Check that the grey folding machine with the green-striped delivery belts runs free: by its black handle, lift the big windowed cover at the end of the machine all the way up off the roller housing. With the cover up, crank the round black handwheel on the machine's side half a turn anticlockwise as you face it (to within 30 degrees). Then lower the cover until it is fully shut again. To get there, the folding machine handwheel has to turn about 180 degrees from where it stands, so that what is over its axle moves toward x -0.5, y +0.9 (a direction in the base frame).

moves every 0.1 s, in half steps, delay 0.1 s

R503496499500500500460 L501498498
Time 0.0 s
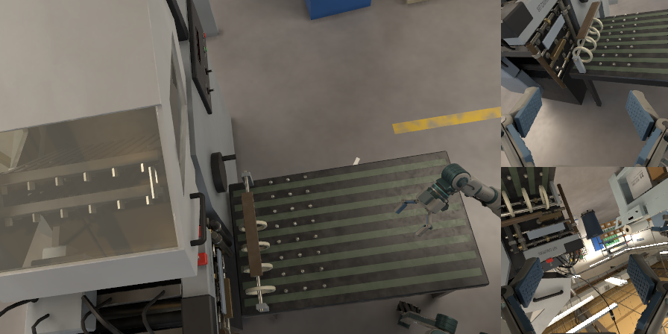C565 R575870353429545446544468416096e674892358 L518870217453542577588532536096e583891121

R503494499503500503460
R502490501506498511460
R503484503511496520468
R505476504516496527500
R506470505520498533500 L503496499
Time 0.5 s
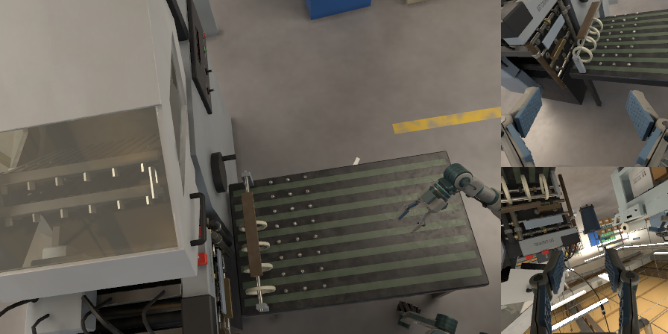C565 R576867354424539447550482415050e674895356 L518870217453542577588532536096e583891121

R507466508526498540500
R510462511530498545500
R511460514532500545500
R514460513533502544500
R516460514535506544500
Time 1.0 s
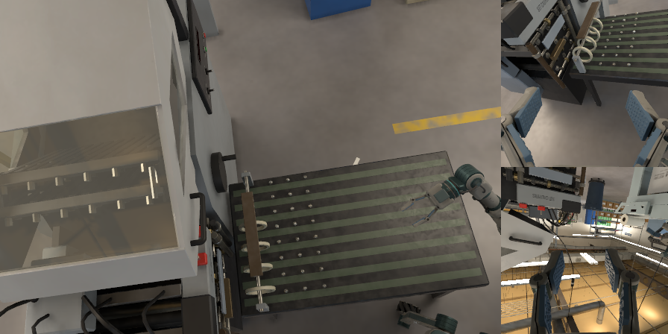C565 R578858357413520456548526417050e673903349 L518870217453542577588532536096e583891121

R517460516536508543500
R519462517536510541500e477530470
R520462518537512539500
R523462517538516537500
R525462518539518535500
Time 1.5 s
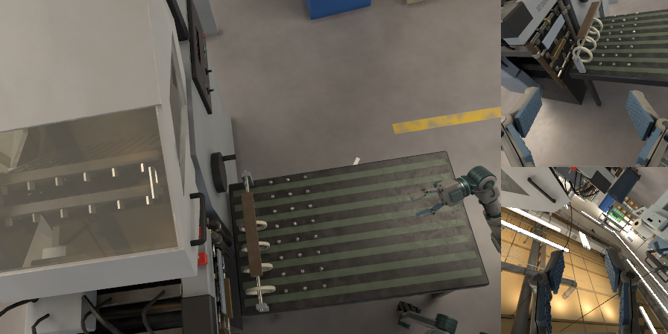C565 R584848362405498469521568430050e668911341 L518870217453542577588532536096e583891121

R527464519539520535500
R528466520540522533500
R530466520541524532500
R531466519540526527500
R533468519539528526500
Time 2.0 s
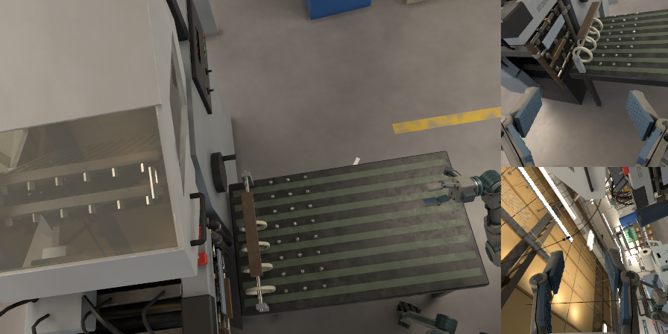C565 R591839368403478486485591462050e663916334 L518870217453542577588532536096e583891121

R531472519534526522500
R526476514529524518500
R522480510523520513500
R516486507516514509500
R511492505511508505500
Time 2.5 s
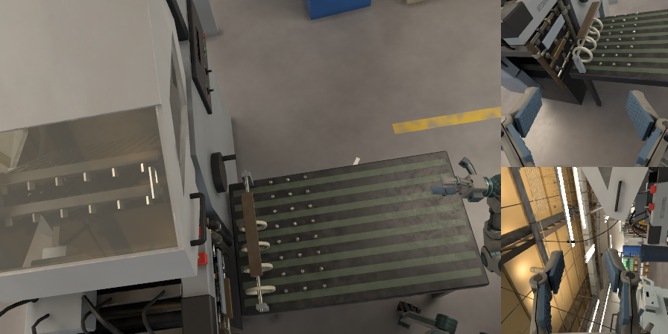C565 R598833372406466498466594491050e660918330 L518870217453542577588532536096e583891121

hold
R503496499
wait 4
R503496499
hold
R504496500
hold
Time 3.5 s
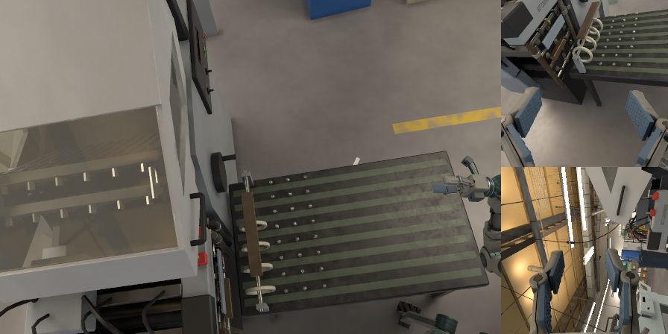C565 R598833372406466499466594493050e660918330 L518870217453542577588532536096e583891121

hold
hold
B505501502
B513502506
B522503510
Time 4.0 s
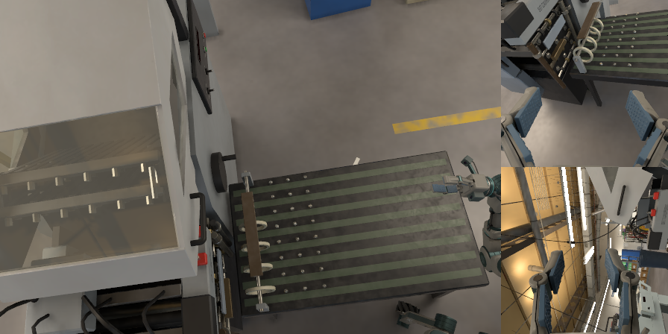C565 R596833372406465498465594493050e656918331 L516870216452542577587533536096e581891121

B531504514
B539505518
B545506521
B552507524
R500496496 B558508526
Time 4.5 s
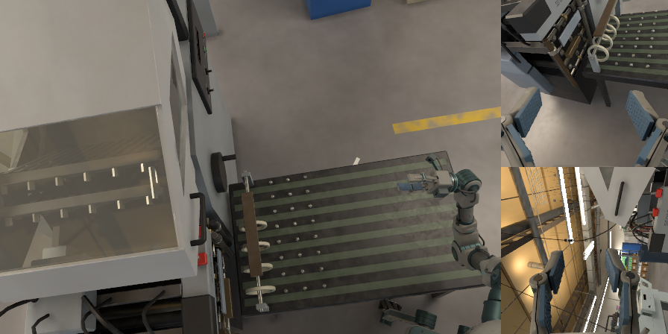C565 R564833376407465491466594490050e628918338 L496870215447542573584533543096e568891124

B562509528
B565510530
B567510531
B568510532
B568510532
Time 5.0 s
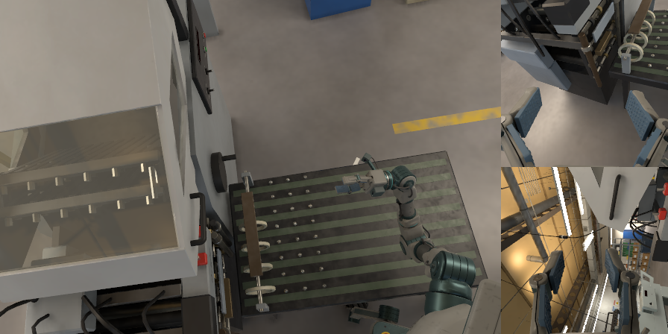C565 R513833376408466480468594486050e581918346 L464870208439542567579532552096e547891126

B567510531
B564509529
B561509528
B556508526
B551507523
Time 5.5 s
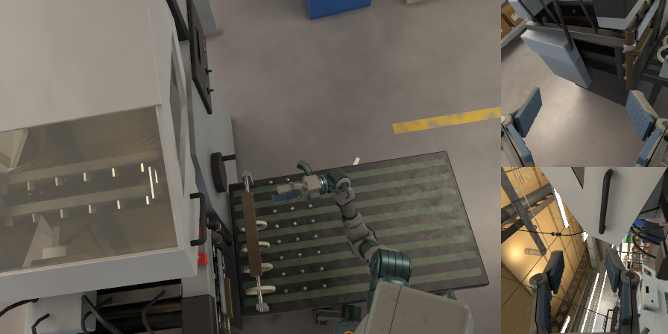C565 R465833370411466470469594483050e536918348 L435870198432542560573532560096e526891126

B544506520
B537505517
B529503514
B520502510
B511502505
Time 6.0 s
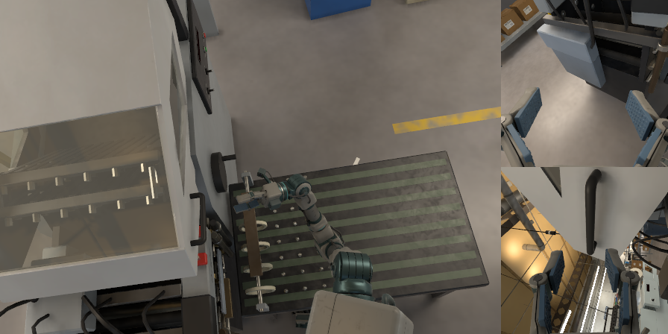C565 R439833365413466465471594481050e511918348 L419870191428542556569532565096e515891125

hold
hold
hold
hold
hold
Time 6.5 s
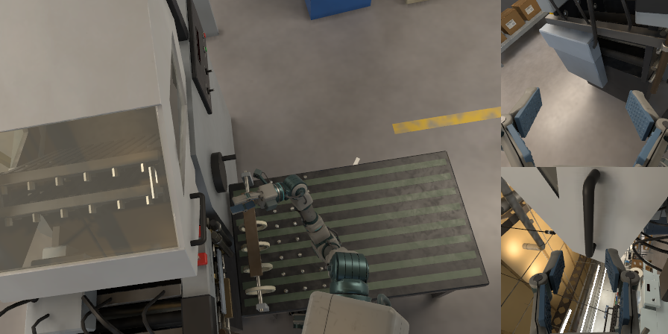C565 R438833364413466465471594481050e510918347 L419870191428542555569532565096e514891125

hold
hold
R490494493
R475490487
R459484479
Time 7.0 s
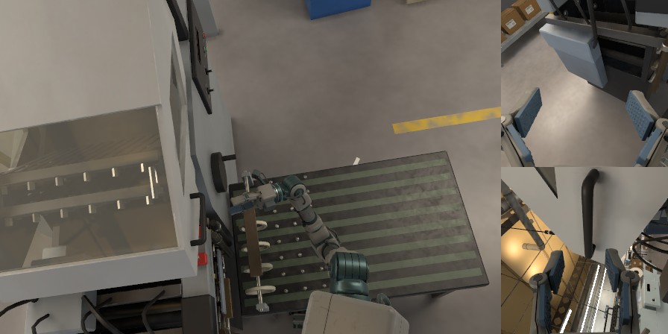C565 R435832363413466465471594481050e509918347 L419870191428542555569532565096e514891125

R447482471500498500500
R440478468
R437476469
R444476472
R457480478
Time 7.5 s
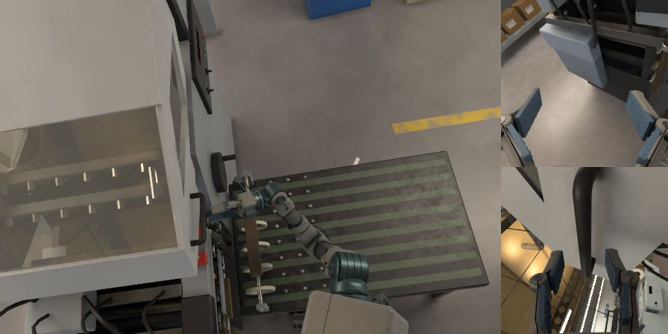C565 R419827355413466464471594481050e498914349 L419870191428542555569532565096e514891125

R469486486500500500500e469490497
R479488493
R489492495
hold
hold
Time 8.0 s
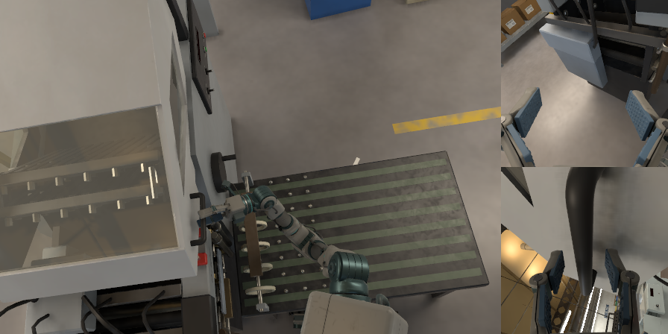C565 R413825352413466464471594481050e493912349 L419870191428542555569532565096e514891125

R504496502500500500460
R502496501500500500460
R502498501500500500460
R504498502500500500463
hold
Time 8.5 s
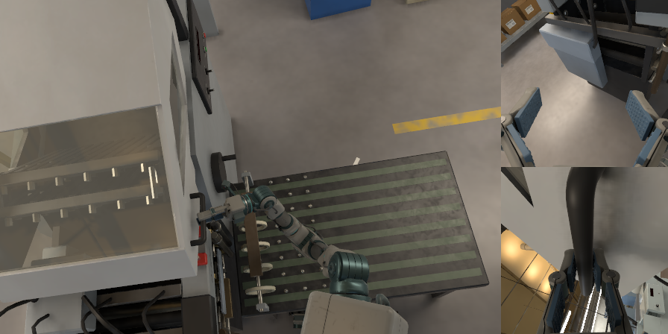C565 R413825352413466464471594481017e493912349 L419870191428542555569532565096e514891125

hold
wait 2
R504484495497500501500
R504468491496500500500
R506446483493500501500
R505428478490500502500
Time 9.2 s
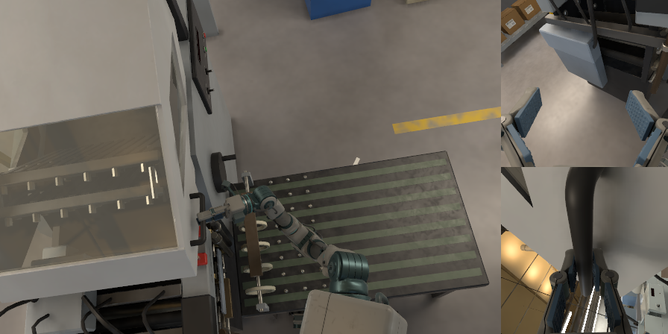C565 R413822351413466464472594479017e490910351 L419870191428542555569532565096e514891125

R506412477488500501500e442456517
R505396474488500501500e428446518
R503390475488500503500e425436519
R504392477488500503500e430430519
R502392481488498503500e432424515
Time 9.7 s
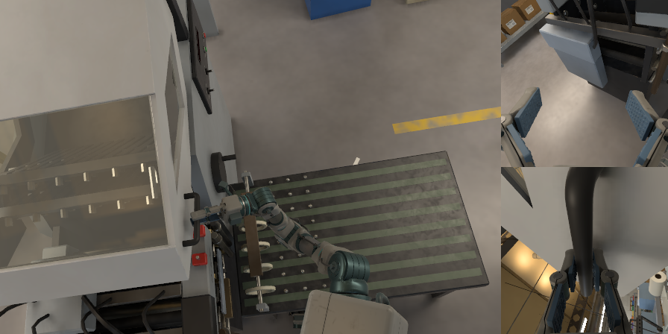C565 R414798345412464469473591468017e473894357 L419870191428542555569532565096e514891125

R501390483488498503500e432418509
R502392486488500501500e439414508
R501392487487500500500e444412503
R500392491488500503500e452410500
R501392494488500503500e457410493
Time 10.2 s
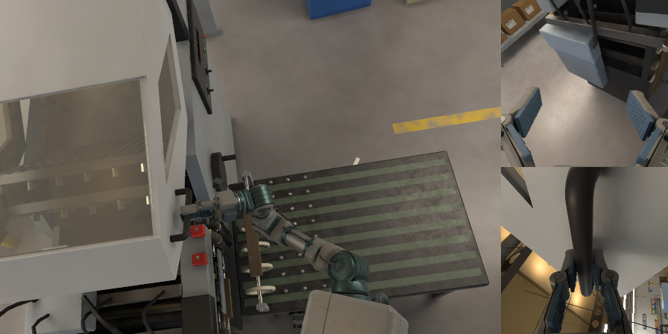C565 R414770341412461474474586456017e457868359 L419870191428542555569532565096e514891125

R500392496487500500500e461408489
R499392497487500500500e468408488
R499394502488500501500e477410487
R498394504488500503500e483412484
R498392505488500503500e488412479
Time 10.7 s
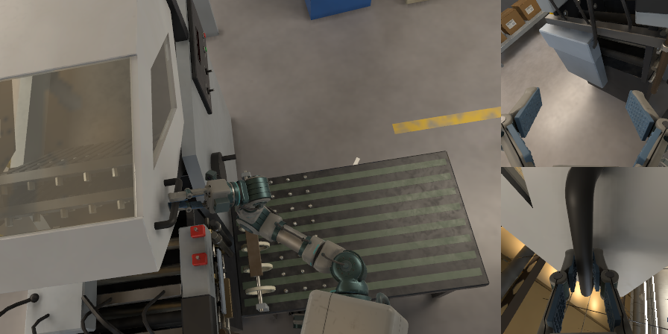C565 R414743341411459479476580445017e450841357 L419870191428542555569532565096e514891125

R498394508487500500500e493412477
R498396510487502500500e504408477
R497398512488502501500e507416479
R496402514488502501500e514418480
R496408514488502501500e516428479
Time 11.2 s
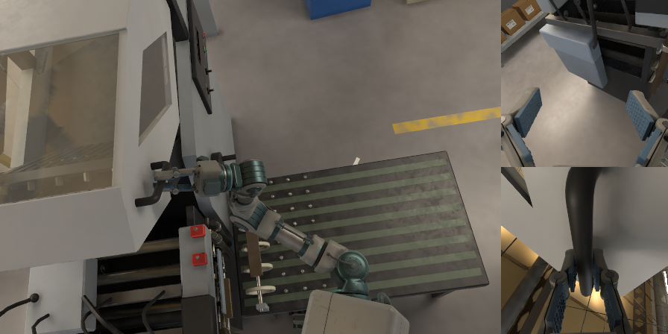C565 R414716345411458485477572435017e451815351 L419870191428542555569532565096e514891125

R497422512490502502500e517438481
R498436510493502501500e516454483
R497452507495502502500e514466489
R498462504e509478489
R497468503497500503500
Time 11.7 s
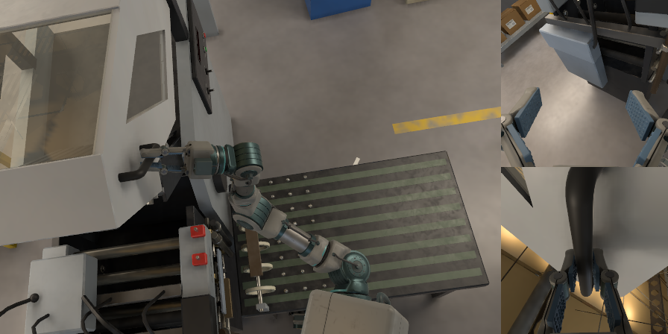C565 R414699349410457489477567430017e456801348 L419870191428542555569532565096e514891125

R497470501
R498480499
hold
hold
hold
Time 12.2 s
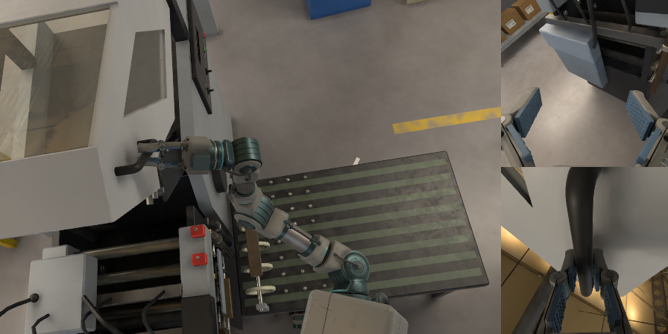C565 R413697349410457489477566429017e457799347 L419870191428542555569532565096e514891125

R502492496500500500500
hold
hold
hold
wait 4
R503496497500500500533
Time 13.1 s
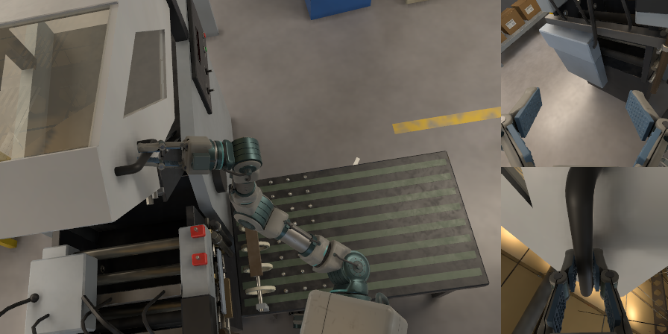C565 R413697349410457489477566429017e457798347 L419870191428542555569532565096e514891125

hold
hold
hold
R504500502
hold
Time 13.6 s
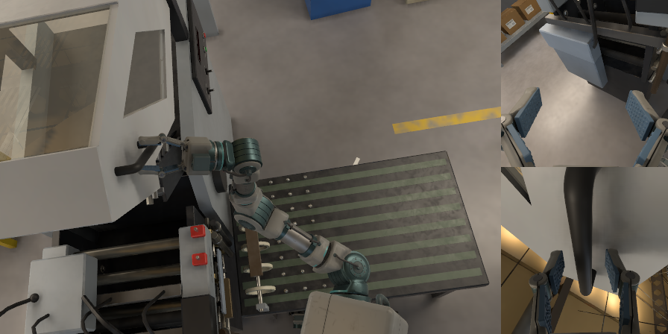C565 R414697349410457489477566429050e457798347 L419870191428542555569532565096e514891125

R507498503
R520502505499502502500
R534508507
R555522510499500502500
R572538515497498501500
